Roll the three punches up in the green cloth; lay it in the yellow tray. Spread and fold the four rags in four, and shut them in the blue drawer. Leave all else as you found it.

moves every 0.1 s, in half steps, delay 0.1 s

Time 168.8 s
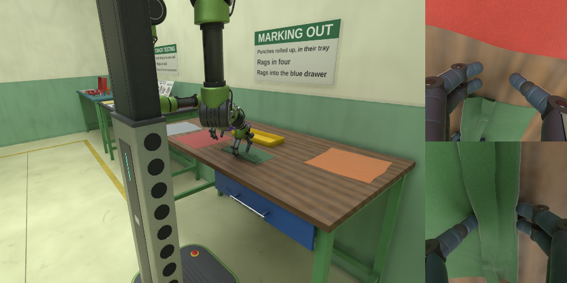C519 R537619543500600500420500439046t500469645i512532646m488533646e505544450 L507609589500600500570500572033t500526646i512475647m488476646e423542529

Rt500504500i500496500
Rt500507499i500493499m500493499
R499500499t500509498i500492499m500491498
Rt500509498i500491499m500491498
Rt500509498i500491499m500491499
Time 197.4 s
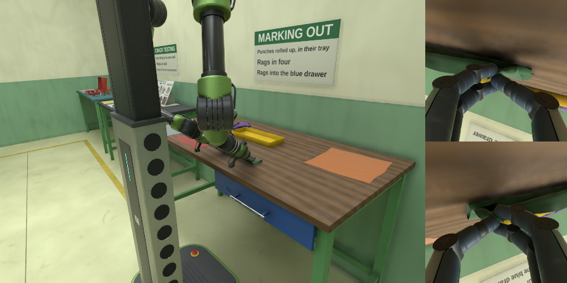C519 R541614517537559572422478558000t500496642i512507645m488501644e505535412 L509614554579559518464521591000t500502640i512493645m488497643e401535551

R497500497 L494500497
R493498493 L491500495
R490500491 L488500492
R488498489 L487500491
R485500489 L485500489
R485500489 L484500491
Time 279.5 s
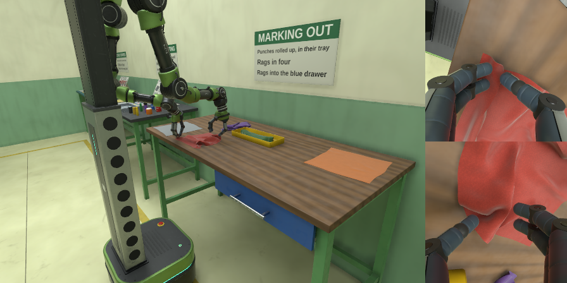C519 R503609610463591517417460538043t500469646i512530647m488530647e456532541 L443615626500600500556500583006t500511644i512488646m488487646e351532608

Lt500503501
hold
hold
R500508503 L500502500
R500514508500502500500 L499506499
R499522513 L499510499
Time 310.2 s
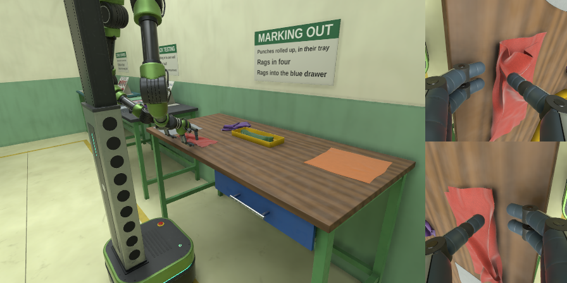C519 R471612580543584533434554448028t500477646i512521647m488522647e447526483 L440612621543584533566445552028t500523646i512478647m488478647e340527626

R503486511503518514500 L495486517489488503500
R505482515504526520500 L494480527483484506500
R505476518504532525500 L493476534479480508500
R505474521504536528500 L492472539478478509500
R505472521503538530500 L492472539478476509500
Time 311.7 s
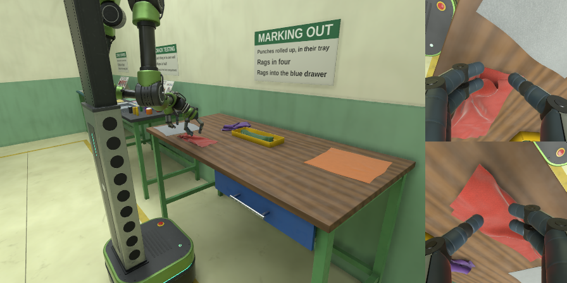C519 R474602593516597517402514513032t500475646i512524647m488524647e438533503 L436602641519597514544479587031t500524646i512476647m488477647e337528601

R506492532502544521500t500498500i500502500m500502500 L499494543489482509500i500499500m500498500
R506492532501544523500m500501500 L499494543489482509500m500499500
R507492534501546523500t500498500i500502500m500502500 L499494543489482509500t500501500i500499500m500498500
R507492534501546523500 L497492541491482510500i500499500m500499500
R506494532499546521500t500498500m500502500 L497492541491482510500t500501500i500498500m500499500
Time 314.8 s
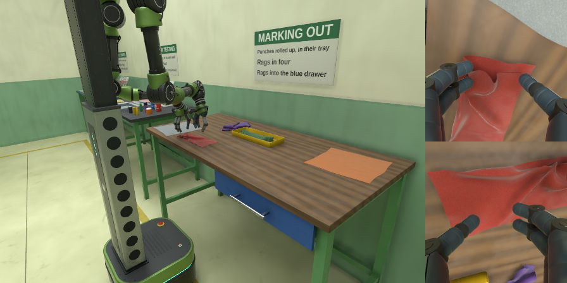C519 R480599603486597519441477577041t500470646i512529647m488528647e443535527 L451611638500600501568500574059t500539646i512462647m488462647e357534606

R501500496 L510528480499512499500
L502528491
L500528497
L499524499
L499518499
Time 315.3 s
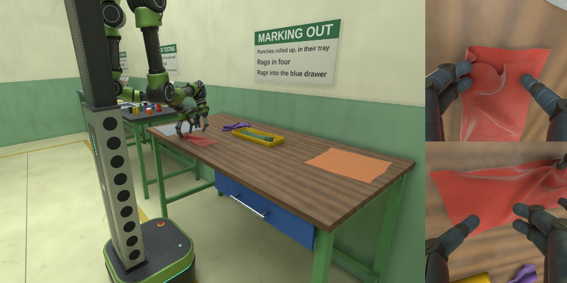C519 R481599603485597520441475577041t500470646i512529647m488528647e443535527 L453616634500600500573500568061t500540646i512462647m488462647e359534606

L499512499
hold
hold
hold
hold
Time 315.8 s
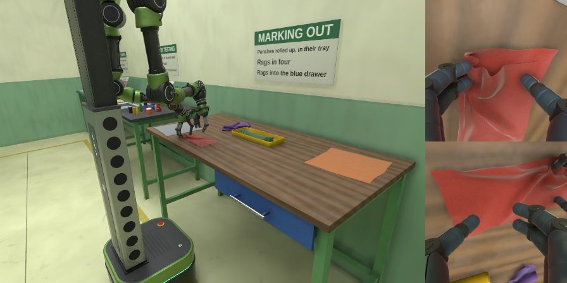C519 R481599603485597520441475577041t500470646i512529647m488528647e443535527 L453618634500600500573500568063t500540646i512460647m488461647e360534607

Lt500501500i500498500m500498500
L499500499
hold
L499502499i500498500
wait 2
Li500499500
L497500500i500499499
Lt500503499i500496499m500497499
L496502502m500496499
Lt500505500i500494500m500493500
L497500503i500497501m500494500
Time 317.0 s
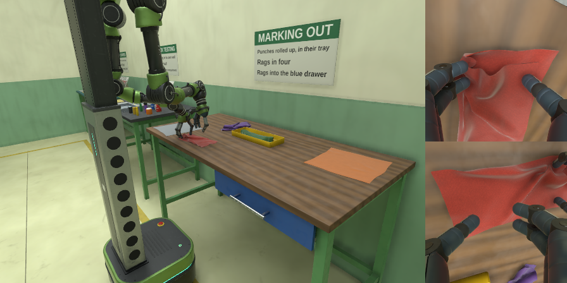C519 R481599603485597520441475577041t500470646i512529647m488528647e443535527 L453619635500600500573500568069t500543645i512457646m488458646e360534606

L496500504t500505500i500496501m500492500
Lm500493500
L494502503t500505500i500495500m500492500
L494502503i500495500m500493500
L494500503t500505500i500493500m500492500
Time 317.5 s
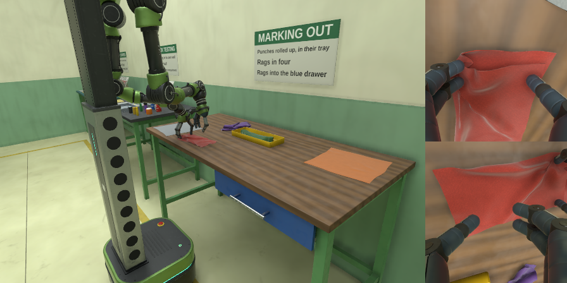C519 R481599603485597520441475577041t500470646i512529647m488528647e443535527 L452619635500600500573500568081t500549645i512452647m488450646e360534606

L494500503t500504500i500494500
L494502503t500507500i500492500m500493499
L496502504t500506500
Lt500508500i500493500m500497500
L497500503t500507500i500498500m500501501
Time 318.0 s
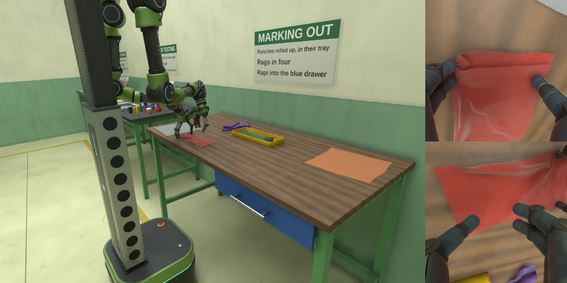C519 R481599603485597520441475577041t500470646i512529647m488528647e443535527 L452619636501600500573500568097t500556646i512442647m488441646e359534606

L497500503t500508499i500499500m500500501
L497500503i500501500
L497500503t500505499i500499500m500499500
L496500502m500499500
hold
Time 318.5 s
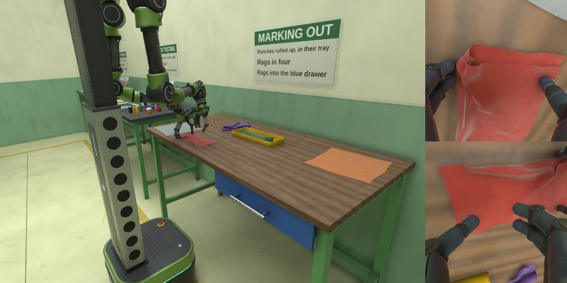C519 R481599603485597519441475577041t500470646i512529647m488528647e443535527 L451619637501600500573500568107t500565645i512440647m488441647e359534606

L497500500t500500501
Lt500498501
Lt500497501
Lt500497500
Lt500496500
Lt500496500
L499498499
L499494499t500497501
L499488499
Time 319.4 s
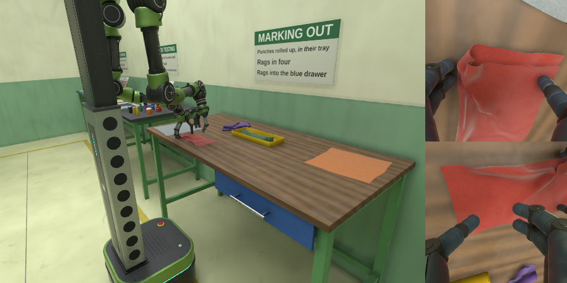C519 R481599603485597520441476577041t500470646i512529647m488528647e443535527 L451619637501600500573499568104t500562645i512440647m488440647e359534606

L499478499
L496470502500498500500t500498500i500501500m500501500
R496500502499500499500 L493466507500496500500t500495501i500504501m500504501
R495502506497500497500 L488464519500490500500t500496500i500504500m500505500
R489504512494500495500 L479464535500484500500i500504500
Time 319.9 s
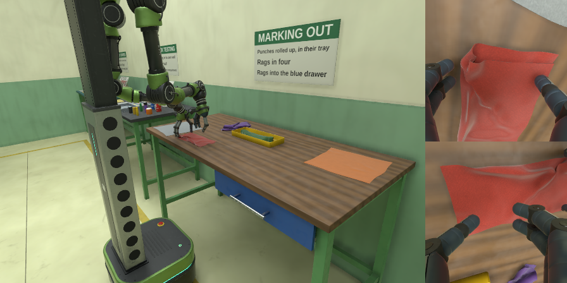C519 R481599603485597519441476577041t500470646i512529647m488528647e443535527 L450615638501600500572500569098t500557646i512441647m488442647e357534605

R487506518493500493500 L471464549500478500500t500492499i500510499m500510499
R484508520491500492500 L463464561500474500500t500499500i500501500m500501500
R483510525491500492500 L460462567500472500500t500491500i500506500m500507500
R483510525491500492500 L459462568500470500500t500495500i500505500m500505500
R481510523490500493500 L458464570501470501500t500490500i500511500m500512500
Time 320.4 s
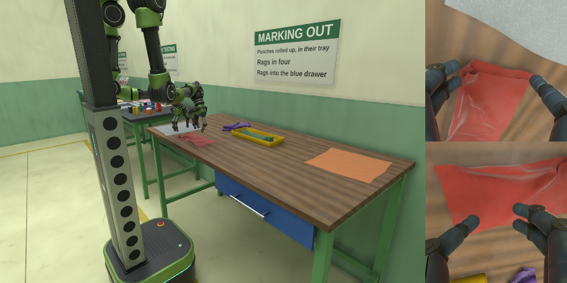C519 R478601607490599514440483578041t500470646i512529647m488528647e444534532 L444607649501600499560500580083t500550646i512449647m488450647e356533601

R483510525488500492500 L458464570501470501500t500489500i500511500m500512500
R481510523488500492500 L459464568501470501500t500489500i500512500m500512500
R483510522491500492500 L460464567501472501500t500489500i500512500m500512500
R484510520493500493500 L466468558500474500500t500489500i500512500m500511500
R488508516494500495500 L472476545500480500500t500494500i500505500m500505500
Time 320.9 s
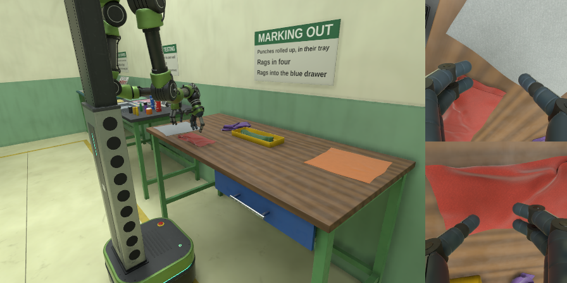C519 R475603611496600507439492579041t500470646i512529647m488528647e445533539 L436600663501600500543500590052t500535646i512465647m488467647e358533599

R492504509 L481484529t500495500i500505500m500505500
L489490515501494501500t500496498i500503499m500503499
Lt500492498i500506499m500506499
Lt500499500i500503500m500501500
Lt500502501
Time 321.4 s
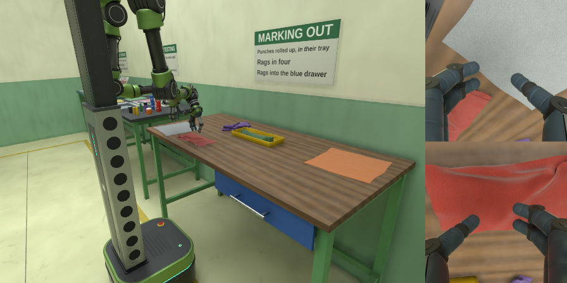C519 R474604613498600505439495579041t500470646i512529647m488528647e445533542 L433598668500600500536500593035t500525645i512473646m488474646e359533598

hold
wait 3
L501498499
R500500497
hold
L500500497
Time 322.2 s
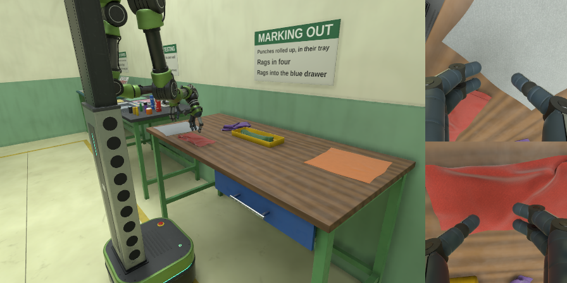C519 R474604613497600505439495579041t500470646i512529647m488528647e445533542 L433598668500600500536500593038t500528646i512473647m488473647e359533598

hold
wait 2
R497508503499500499500
R493518507496500499500t500499500m500501500
R488532516494502497500
R484544520494502497500i500501500
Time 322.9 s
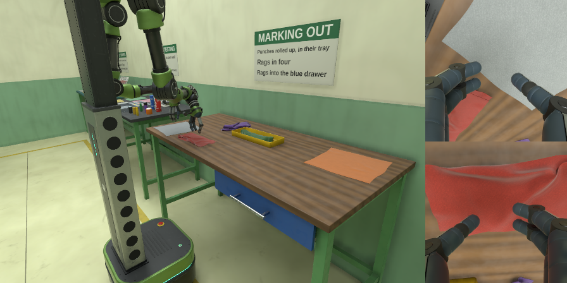C519 R473607614498600503439497579042t500470646i512529647m488529647e445532544 L433598667500600500536500593038t500528646i512473647m488473647e359533598

R484550523494502497500t500499500m500501500
R485550522494502497500
R489542515
R493534507
R496526502
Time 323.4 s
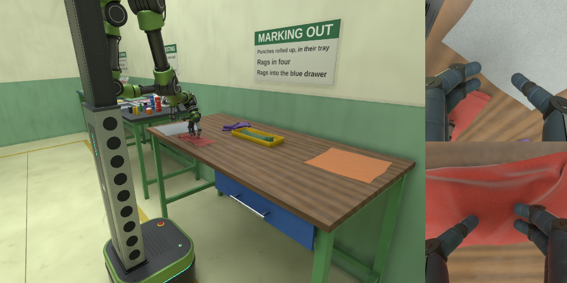C519 R471616618500600499440501580043t500469646i512530647m488530647e446530553 L433598668500600500536500593038t500528646i512473647m488473647e359533598

R497518500
hold
hold
hold
R500500497
hold
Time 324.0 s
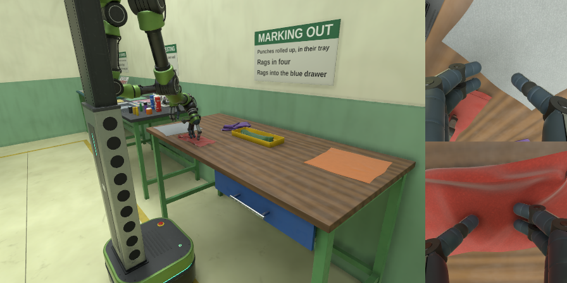C519 R470618618500600499440500580043t500469646i512530647m488530647e446529554 L433598668500600500536500593038t500528646i512473647m488473647e359533598

hold
R500500497
R500502497
R500504497
R499504499
R499504499
R500504497i500500499
R500504497m500501500
Ri500501500
Ri500501500
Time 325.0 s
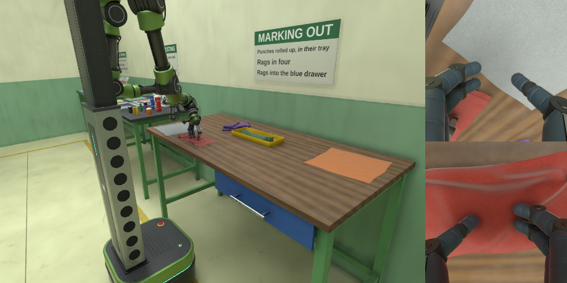C519 R470619618500600499440500580043t500469646i512530646m488530646e446529555 L433598667500600500536500593038t500528646i512473647m488473647e359533598

hold
Rm500501500
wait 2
Rt500503499i500499500m500499500
Rt500508498i500495499m500495499
R500504497t500512497i500491499m500491499
Rt500512497i500490498m500490498
Rt500513497i500488498m500488498
R501502496t500508499i500492499m500492499
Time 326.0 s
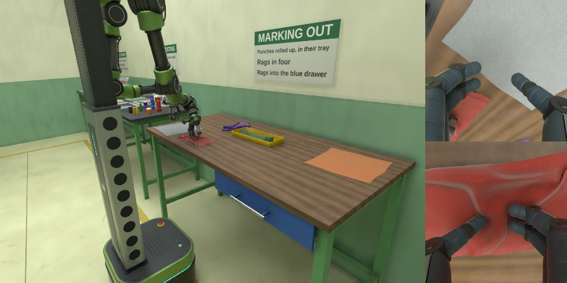C519 R470619618500600500440500580020t500483642i512520644m488520644e446529555 L433598668500600500536500593038t500528646i512473647m488473647e359533598

Rt500502500i500496500m500496500
R500502497t500499502i500499501m500499501
R500502497t500497502i500501501m500501501
R500504497t500497502i500502501m500502501
Ri500502502m500502502
Rt500497502
Ri500503502m500503502
R501504496t500495501i500504501m500505501
Rt500493501i500506501m500507501
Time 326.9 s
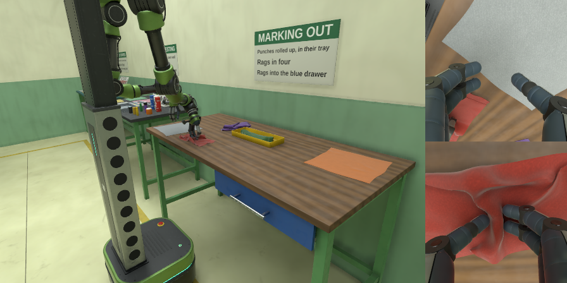C519 R471619618500600500440500580016t500483644i512517645m488516645e446529555 L433598667500600500536500593038t500528646i512473647m488473647e359533598

Rt500492501i500507501
R500502497t500493501i500507502m500507502
Rt500494501i500507502m500506502
R498504496t500501500i500501501m500501501
Rt500506499i500497500m500498500
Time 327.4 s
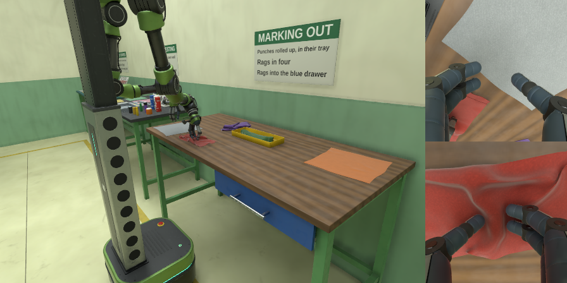C519 R471619618500600499440500580028t500476645i512521646m488521646e446529555 L433598668500600500536500593038t500528646i512473647m488473647e359533598

Rt500511497i500494499m500494499
R498504496t500511496i500492498m500493498
Rt500512496i500491498m500491498
Rt500507498
Rt500508498i500493498m500493498
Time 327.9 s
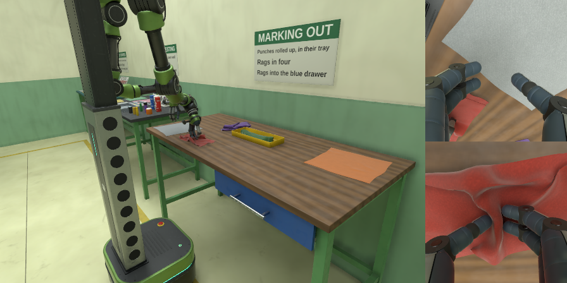C519 R471620618500600500440500580006t500490641i512513644m488513644e446529555 L433598668500600500536500593038t500528646i512473647m488473647e359533598

R501502496t500505499m500495499
Rt500502501i500497500m500497500
R501502496t500498502i500500501m500500501
R500504497t500496503i500502502m500501502
Rt500495503m500502502
Rt500495503i500503502
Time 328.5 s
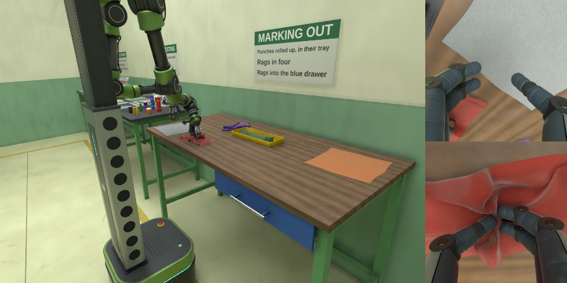C519 R471620618500600500440500580001t500491643i512509644m488510644e446529554 L433598667500600500536500593038t500528646i512473647m488473647e359533598

Rm500503502
Rt500496502
R501504496t500495502i500504502m500504502
Rt500497502
Rt500501500i500501501m500501501
R500504494t500504499i500498500m500498500
hold
Rt500507497i500495499m500495499
Rt500509496i500493498m500493498
R500504494t500514493i500489496m500488496
Rt500515492i500488495m500488495
Rt500515492i500488495m500487495
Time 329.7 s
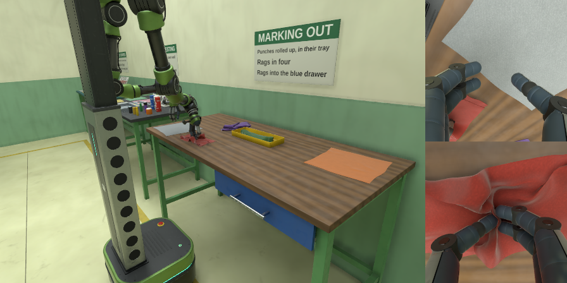C519 R471619618500600500440500580000t500494643i512508645m488508645e446529554 L433598668500600500536500593038t500528646i512473647m488473647e359533598

R500504494
hold
hold
Ri500488495
hold
Rt500515492
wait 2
R500496497501500501500
R500492494504500504500
R501482496509500505500
